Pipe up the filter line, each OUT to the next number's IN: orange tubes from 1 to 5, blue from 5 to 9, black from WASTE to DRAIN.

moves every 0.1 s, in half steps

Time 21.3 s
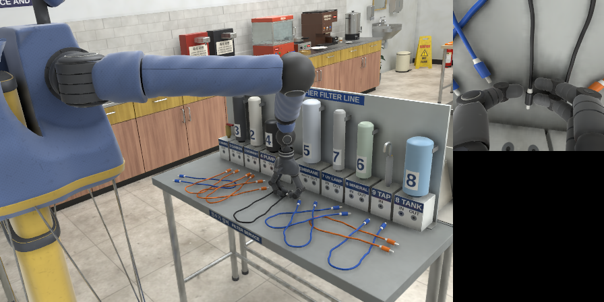C521 R547699615499600501427499568015t500481658i515518660m485519660e540554524

Rt500503500i500495500m500495500
Rt500502501
Rt500502501i500496501m500499501
Rt500497500i500496500m500501500
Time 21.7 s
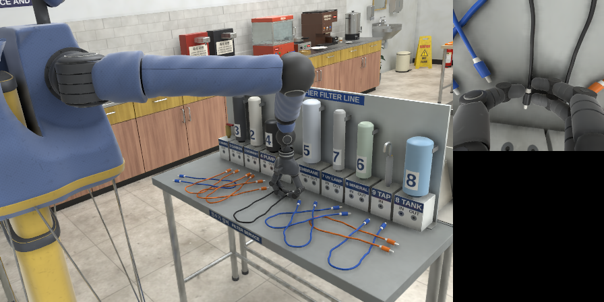C521 R547699615499600501426499568009t500483658i515514660m485515660e540553524

Rt500497500i500495500
Ri500495500
Ri500495500
Ri500496501
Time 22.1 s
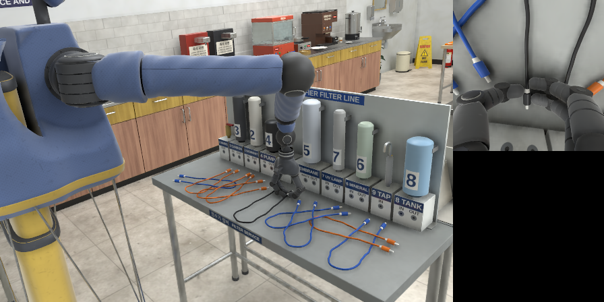C521 R547699615499600501426499568009t500481658i515509660m485516660e540554524

Ri500496501
Ri500496501
Rt500501500i500501500
Rt500504499i500499499m500497499
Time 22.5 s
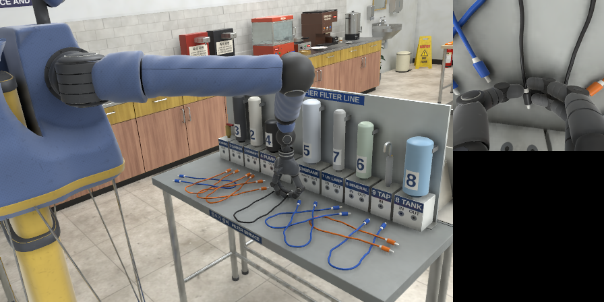C521 R547699615499600501426499568008t500481658i515506660m485516660e540554524

Rt500508497i500496497m500495498
R498498498502502500500t500509496i500494497m500493497
R498492498
R498484498505502495500t500506498i500495498m500494498
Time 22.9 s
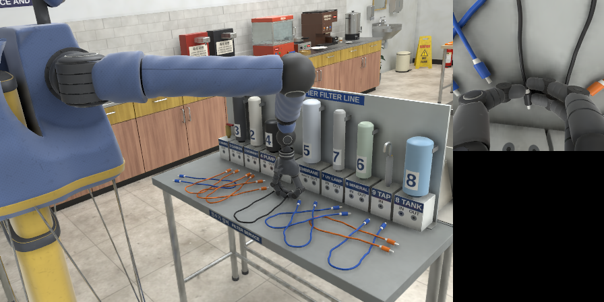C521 R547699615499600502427498568003t500484657i515505659m485515659e540554522

R496474501510500490500t500504499i500497499m500497499
R498456500517500482500t500503499
R502442500522506479500i500497499
R510446492517518484500
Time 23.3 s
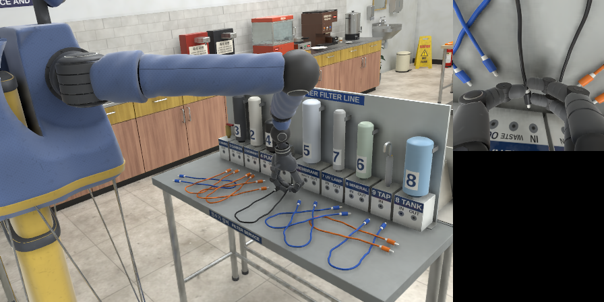C521 R548692615509599511427499569004t500484658i515506660m485514659e541550510

R522460489507528494500t500504498i500496498m500497499e499488476
R534490505494524509500e501498524
R537514521486514519500e501512569
R527520523485506517500e501512569
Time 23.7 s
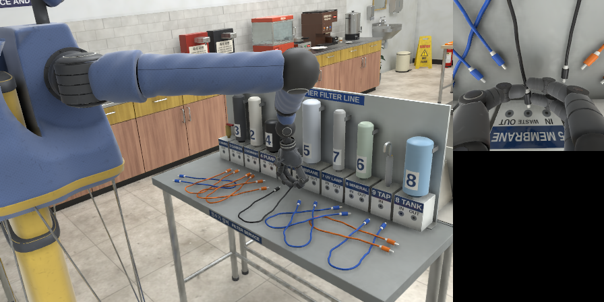C521 R555688616508599509441498580004t500484658i515505660m485514659e541549514

R516508517490502510500
R505500503495500505500
R500492500
hold
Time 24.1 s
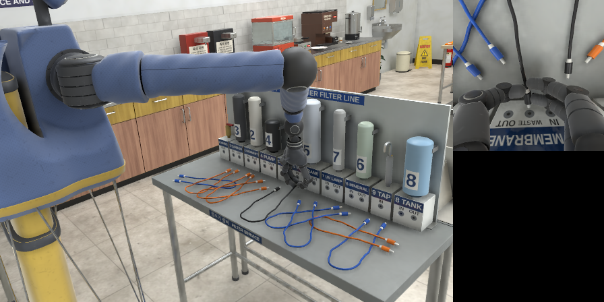C521 R557689617503600505441498581004t500484658i515505660m485514659e541549520

hold
hold
hold
hold
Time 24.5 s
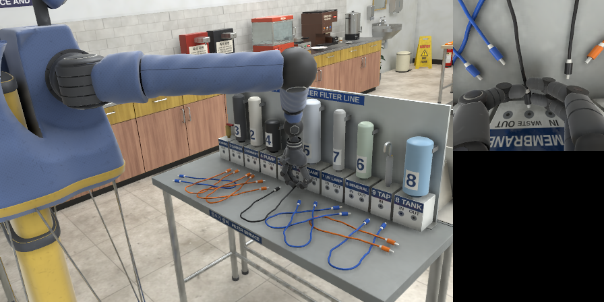C521 R557689618503600504441498581004t500484658i515505660m485514659e541550520

R496498501503502495500
R496498501506502491500
R496498501508504488500i500497499
R497498505508504488500
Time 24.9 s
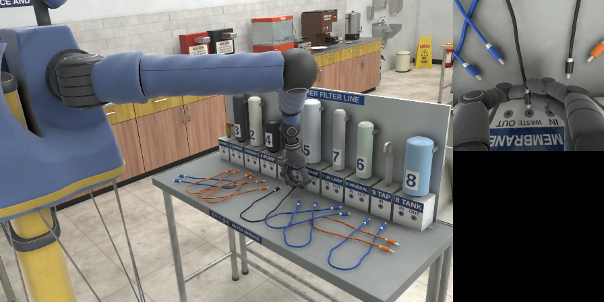C521 R557689618509599508443498582004t500484658i515505660m485514659e541550517

R506498511507502492500
R514496516
R511496512
hold
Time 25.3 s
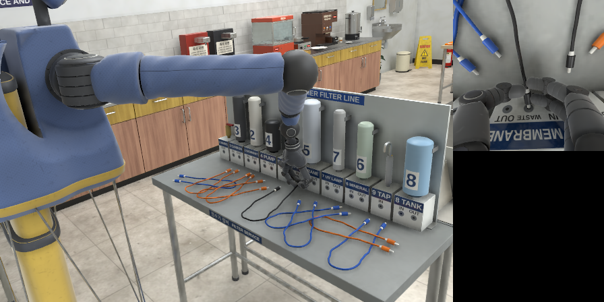C521 R560690620512599511443498582004t500484658i515505660m485514659e541551517

hold
hold
hold
hold
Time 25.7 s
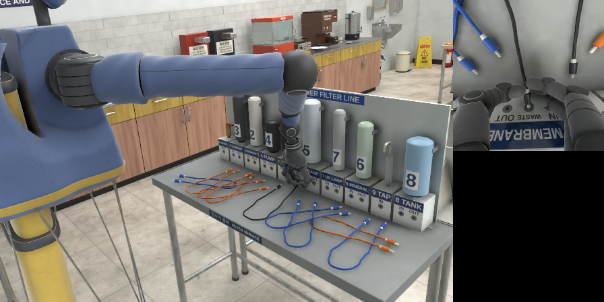C521 R560690620512599511443498582004t500484658i515505660m485514659e541551517

hold
hold
hold
R498496500498504500500
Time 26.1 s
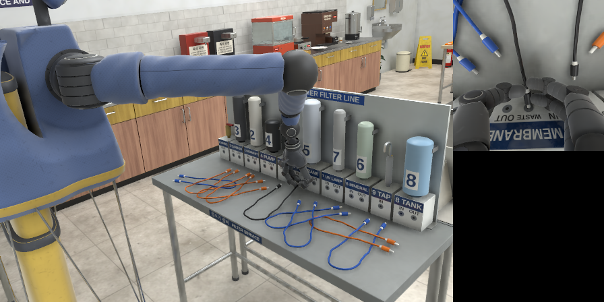C521 R560690620512599511443498582004t500484658i515505660m485514659e541551517

R498496502497508503500
R499498504
R501500506
R503500505
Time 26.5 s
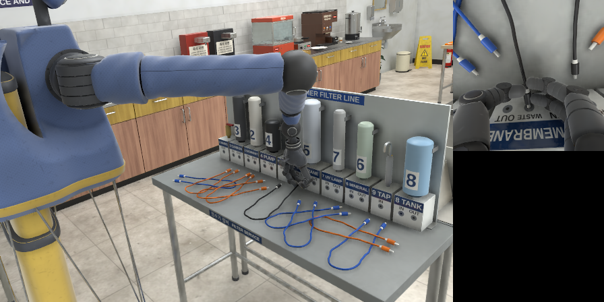C521 R560690621511599509446498584004t500484658i515505660m485514659e541552519

R506496507
R506494507
R504492509t500505498i500496498m500496499
R504492511t500506497m500495498
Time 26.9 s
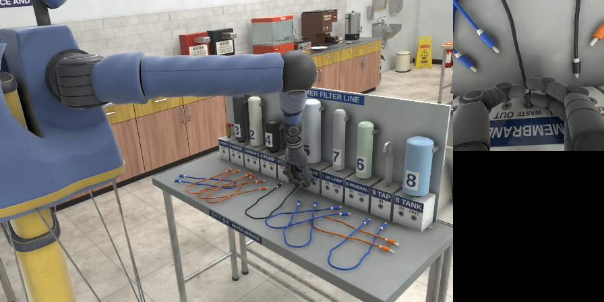C521 R562690622511599509446498584003t500484659i515505660m485514659e541552520

R504492511t500507496i500495497m500495498
R506492511t500508496i500494497m500494498
R509494512t500509495m500494497
R506494511i500493496m500493497
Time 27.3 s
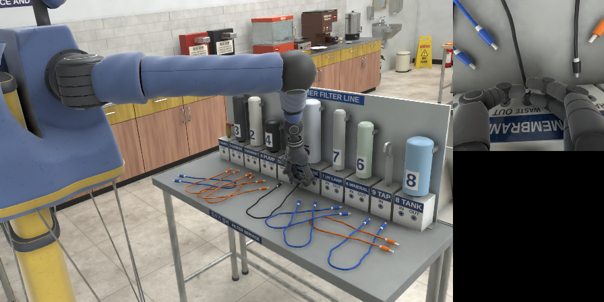C521 R562689623511599509446498584003t500484659i515505660m485513660e541552522

hold
Rt500510495
hold
R506494509
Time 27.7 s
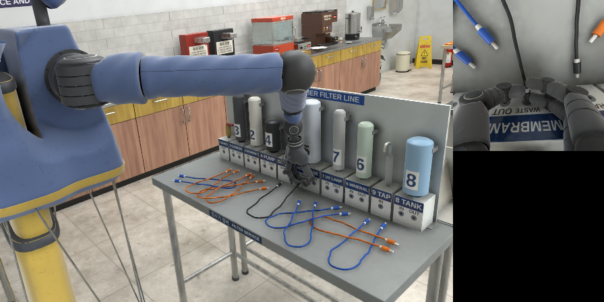C521 R562689623511599509445498584002t500484659i515504660m485513660e541552521

hold
hold
R501494506t500506497i500498498m500497498e500498508
R499494504t500499499i500508500m500503499e500496508
R498494502t500494501i500515500m500508500
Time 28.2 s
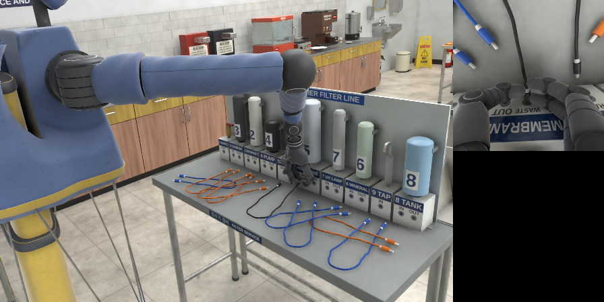C521 R562689623511599509446498584005t500483659i515508659m485513660e541551521

R498492502t500493501i500516500m500509500
R494480501t500493501m500510501
R490466502t500497499i500505500m500508501
R469456509498500500500t500500499m500506501
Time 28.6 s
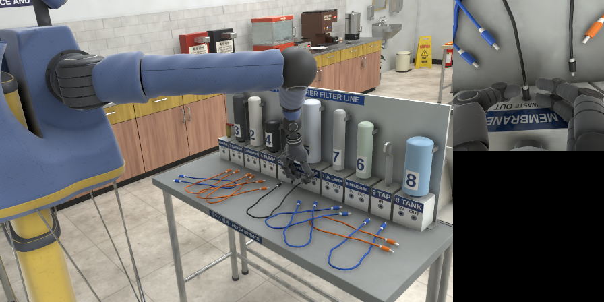C521 R561685624511599509446498584023t500476659i515521660m485523660e541549520

R441454519498498502500
R417468544497496505500m500499500
R406486567497492505500m500497500
R399496581497492505500e490502588
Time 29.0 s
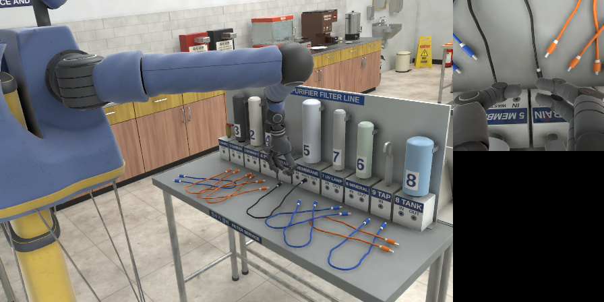C521 R543680635508599508442498582022t500477658i515521660m485523660e540547528

R399498581497492505500e486498597
R399498581497492503500
R398498577497492505500
R397498575497490505500e475516595
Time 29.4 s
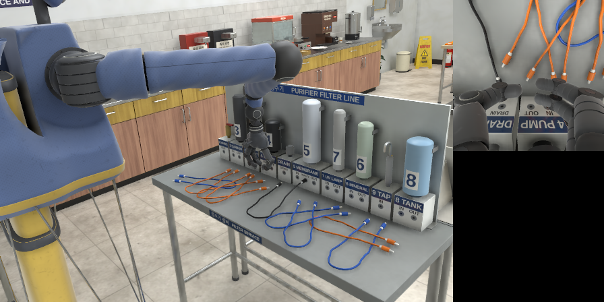C521 R521680652505600506438498578022t500477658i515521660m485522660e536548549

R400496579497490505500e470508598
R398498579497492505500e466512597
R398496579497492505500e462516592
R403502574497492505500e460518588
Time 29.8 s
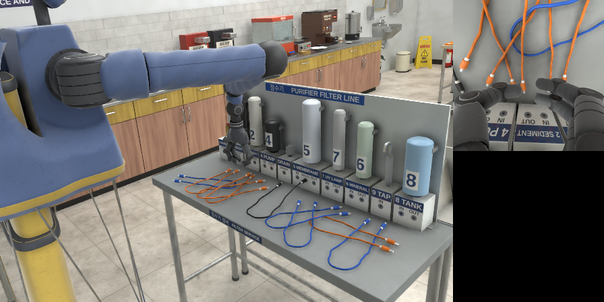C521 R498680670501600503432498574022t500477658i515521660m485522660e529550570

R413502570497492503500
R426510557498494502500
R440516544498496502500
R461516529
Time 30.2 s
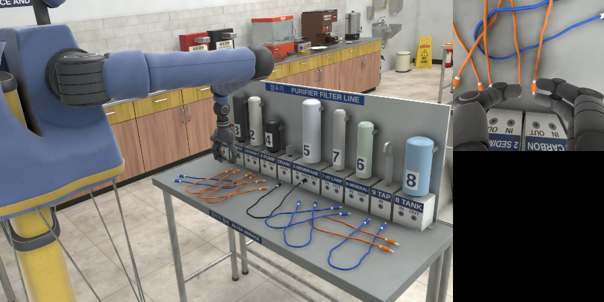C521 R484683681499600501429499571022t500477658i515521660m485522660e520554586

R477514517500498500500
R489508506
hold
hold
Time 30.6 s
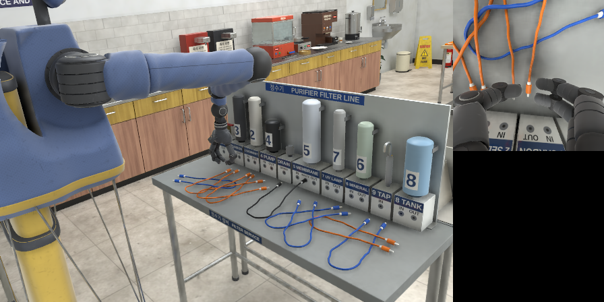C521 R482685683499600501429499570022t500477658i515521660m485522660e518556589

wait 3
R498498500
hold
hold
R487506507505500505500
R476516513508500509500
R474528514510502508500e504532489
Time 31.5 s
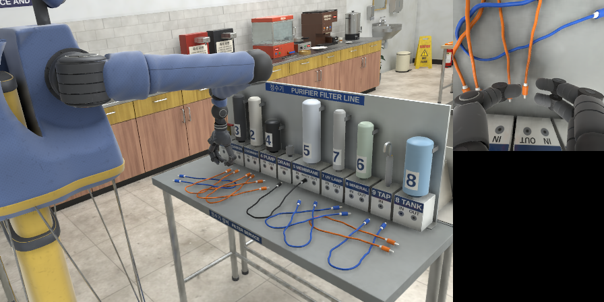C521 R480687684496600504429494570022t500477658i515521660m485522660e519558588

R477536515510502508500e503536487
R485538507e499536494
R494532501502500502500e497528497
R498522500e498518498
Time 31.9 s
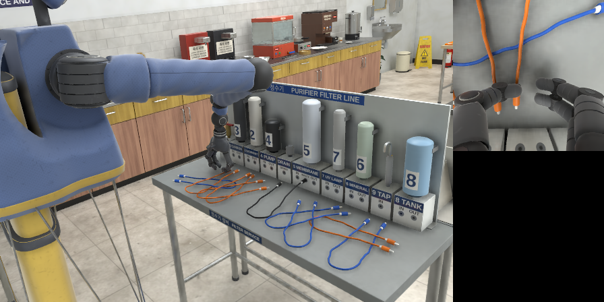C521 R476694686492599508430488570022t500477658i515521660m485522660e518565587

R498514500
R495506503
R491500506
R486500511
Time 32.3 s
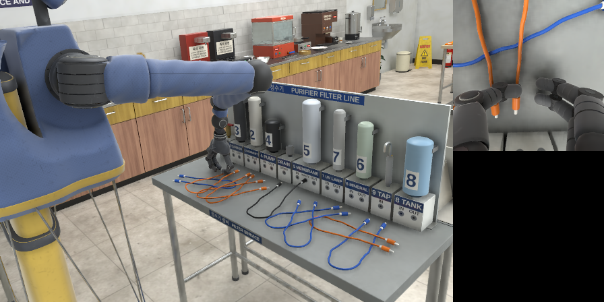C521 R476697686492599508430488570021t500478658i515521660m485522660e518566587

R483500514t500499501
R483500514
R484498512
R489486506
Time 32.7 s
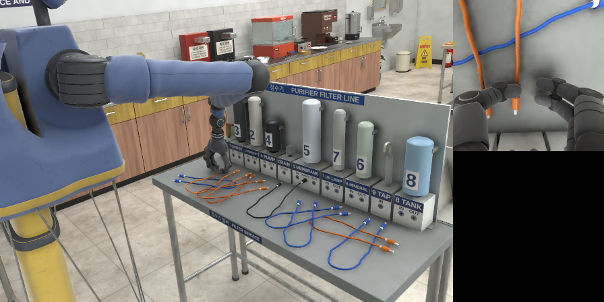C521 R473697689492599508430488570022t500477658i515521660m485522660e516567590

R498470500t500499501
R513456493495500495500t500500501
R522450487490500490500
R520460490490500490500t500501500
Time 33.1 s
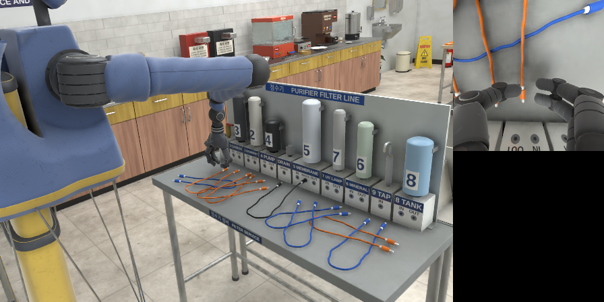C521 R476689688495600505430493571022t500477659i515521660m485522660e516560591

R515476493492500493500e490474521
R507488496495500497500
hold
hold
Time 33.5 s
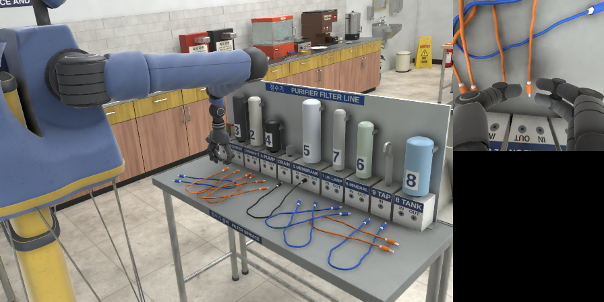C521 R479686687498600502430498571022t500477659i515521660m485522660e515556593

hold
R497510503500496498500
R497524505500490498500
R497536507500488500500
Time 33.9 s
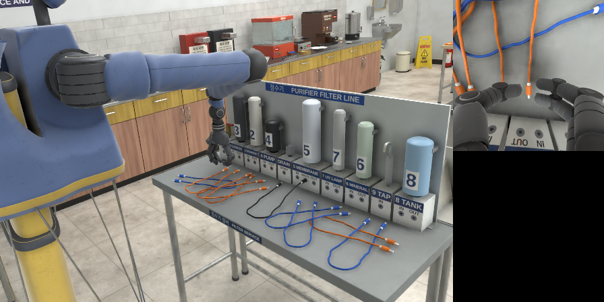C521 R479689687499600501427498568022t500477659i515521660m485522660e514558594

R501542506500490500500
R500538502
R498530500
R496520501
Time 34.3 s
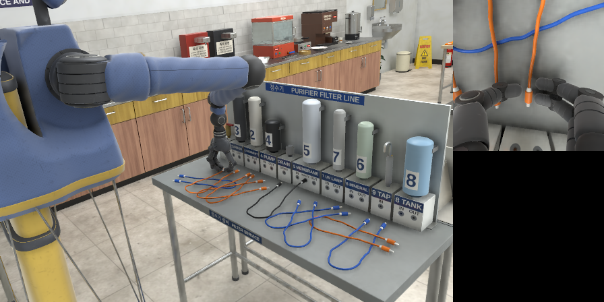C521 R479696688498600501424498565022t500477659i515521660m485522660e513563596

R496512501
hold
R496502501500498500500t500499500
hold
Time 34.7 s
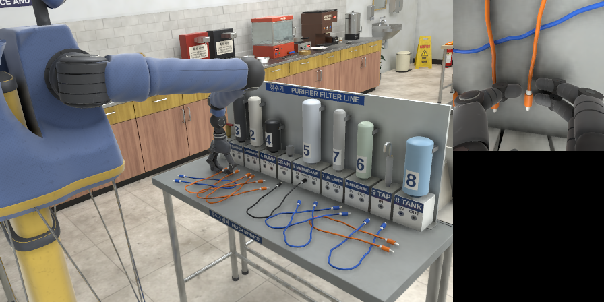C521 R479699688499600501424498565021t500478658i515521660m485522660e512564596

Rt500499501
Rt500503501i500496500m500496500
R498502500t500504501
R498502502500498500500t500504501i500496501m500495501
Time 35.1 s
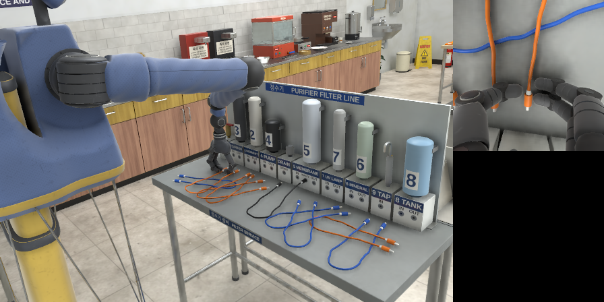C521 R479699688499600501423499564017t500480658i515519660m485519660e512564596

Rt500503501i500496501m500495501
Rt500503501i500496501
Ri500495500m500495500
Rt500503500i500495500m500498500
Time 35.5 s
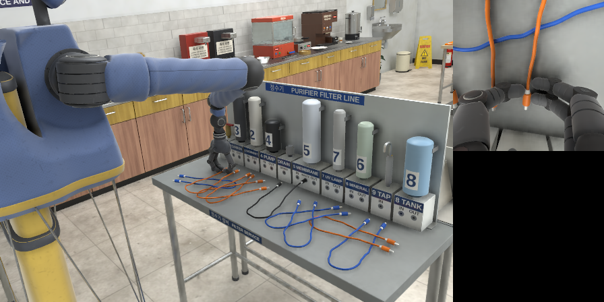C521 R479699688499600501423499563009t500483658i515514660m485514660e512564596

Rt500498500i500495500m500500499
Ri500495500
Ri500495500
Ri500496501m500500501
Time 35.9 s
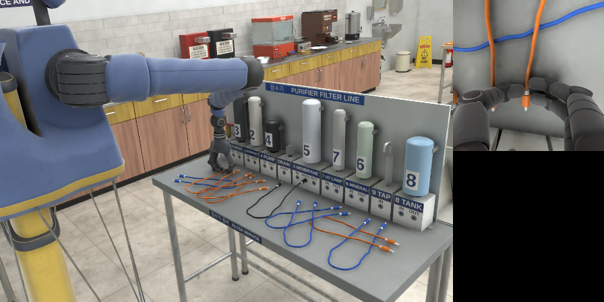C521 R479699688499600501423498563007t500482658i515509659m485514659e512564596

Ri500496501m500501501
R500502498i500496501
Rt500502500i500499500m500499500
Rt500505498i500498498m500496498
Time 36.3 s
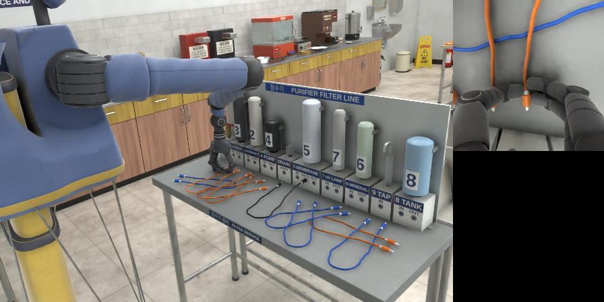C521 R479699688498600501423498563006t500481658i515506660m485514660e512564596

Rt500509497i500496497m500494497
Rt500509497i500494497m500493497
R498498498t500508497
R498492498502502500500
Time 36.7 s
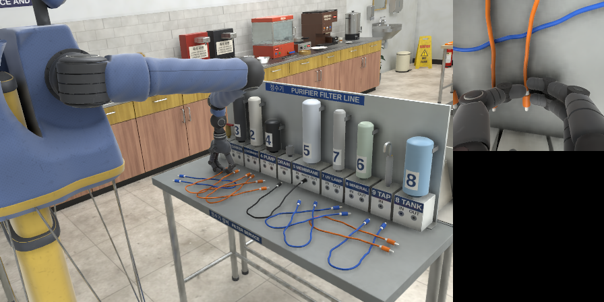C521 R479699688499600501423498563002t500485657i515506659m485513659e512564596

R498484500505502495500i500493497m500493497
R498474502510502490500t500505498i500495498m500495499
R497458503519500484500t500503499i500497499m500497500e520470477
R493442506526502478500e523458475
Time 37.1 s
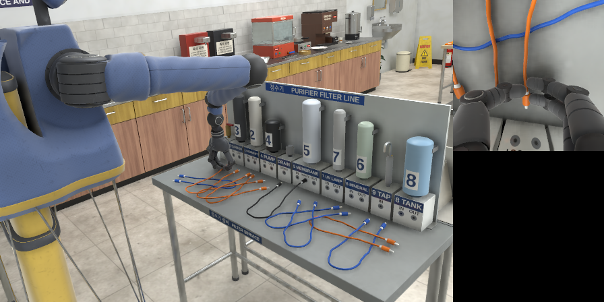C521 R480694689506599509423499564001t500485658i515506660m485512660e515560593

R482432522529506475500t500504498i500496498m500497499e509458494
R471432545528512476500
R456452573514518487500
R444482592500522500500t500505498
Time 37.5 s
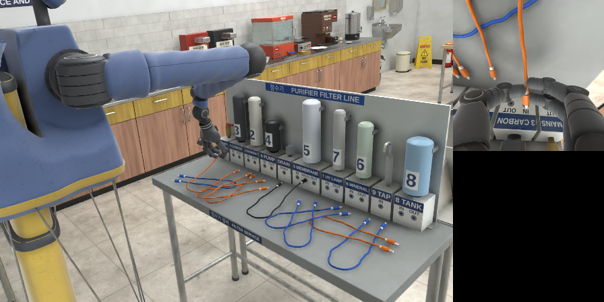C521 R474680699522594525429498570002t500484659i515505660m485512660e512553598

R451506596490524510500e421528591
R469520586483520518500e425534578
R493528563482512522500m500496498e442540553
R510534539483506524500e456540534
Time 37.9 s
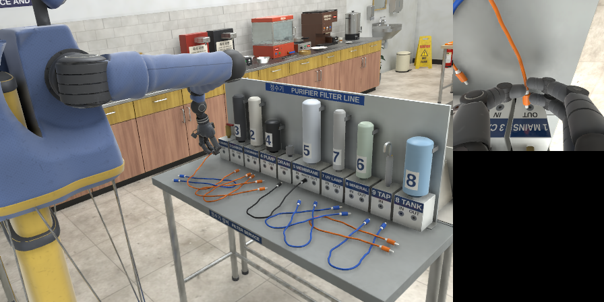C521 R468685717513599511440499580001t500485659i515505660m485512660e496560615

R515526523488502519500t500505497i500495498
R511516512492500512500i500496498
R505506503
hold
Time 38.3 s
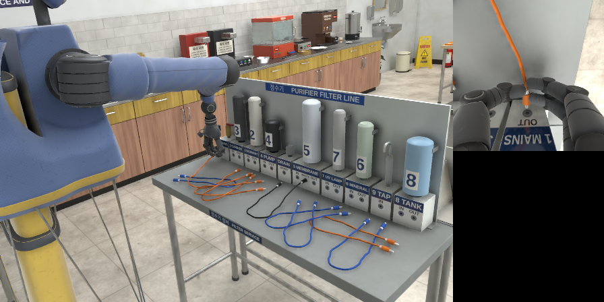C521 R470689720503600504441499581001t500485659i515505660m485512660e491564619

R498498498
hold
hold
hold
R498498500505500493500
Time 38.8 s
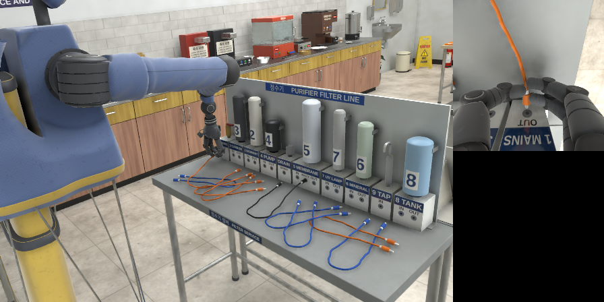C521 R470689720503600504441498581001t500485659i515505660m485512660e491564618

R498498500510498488500
R498496498511498485500
R498496500510500488500
R503496503507500492500
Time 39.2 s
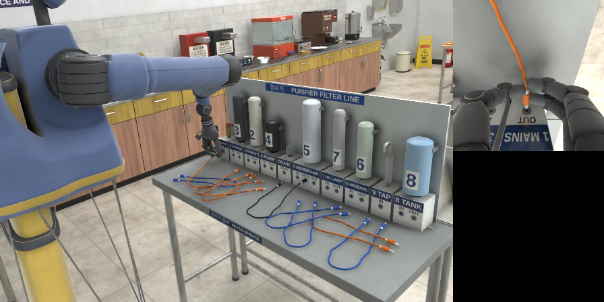C521 R470689721513599511440498580001t500485659i515505660m485512660e493563617

R506498507
R505498505
hold
hold
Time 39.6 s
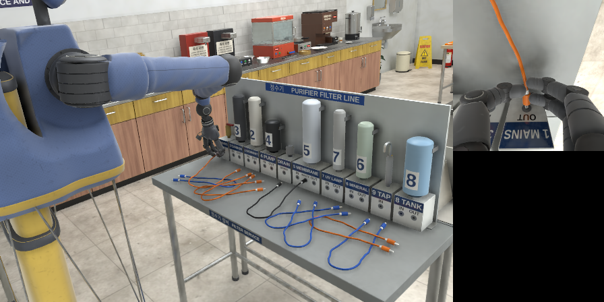C521 R472689722514598513440498580001t500485659i515505660m485512660e493563617

hold
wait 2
R500498500
R500498502
R503500503
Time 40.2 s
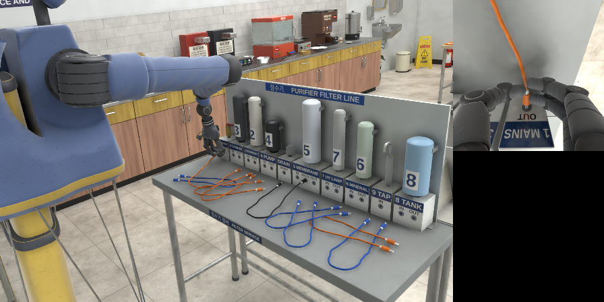C521 R472689722514598513440498580001t500485659i515505660m485512660e493563617

R503502505
R505500505
R505496505
R505494505
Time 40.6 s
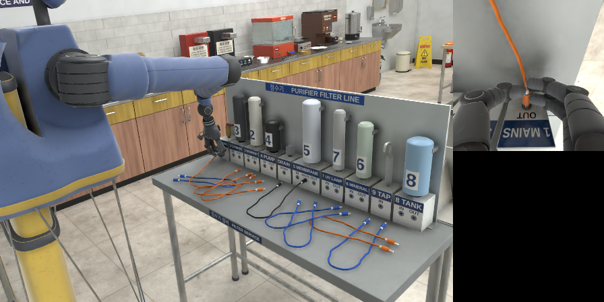C521 R473690723514598513440498580001t500485659i515505660m485511660e493564617

R506492507i500495497
R506492509t500506497m500495498
R508492509t500507496i500494497
R508494510t500508495i500493496m500494497
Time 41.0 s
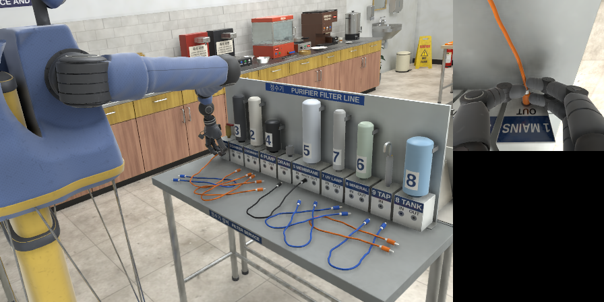C521 R475689724513598512440498580001t500484659i515504660m485511660e492563618

R508494510t500509495m500493497
R508494509t500510494i500493496m500493496
R510494510
hold
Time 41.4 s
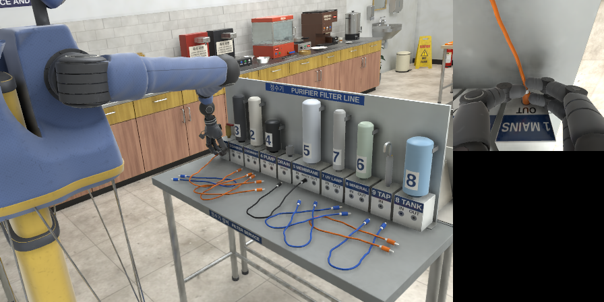C521 R475689725513598512440498580001t500484659i515504660m485511660e492564618

hold
hold
hold
hold
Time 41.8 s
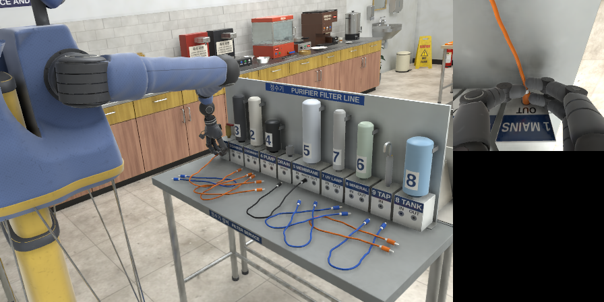C521 R475689725513598513440498580001t500484659i515504660m485511660e492564618

hold
hold
hold
hold
